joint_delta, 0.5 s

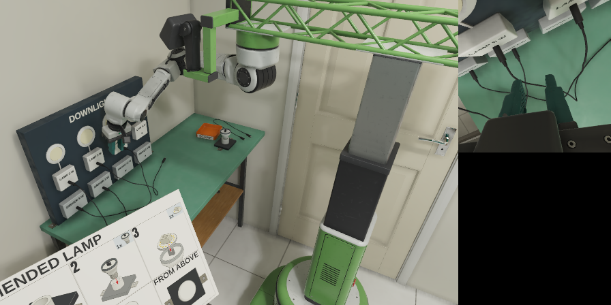R joints 14 86 -108 115 61 -83 118, 785 274 249, 31 -4 -95, -18 -98 -2, 28. Torso joints 592. Base. Camera -165 960 961, 44 -71 -55, -84 -54 2

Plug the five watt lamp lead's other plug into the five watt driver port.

R629487483553507468616500 B500500500
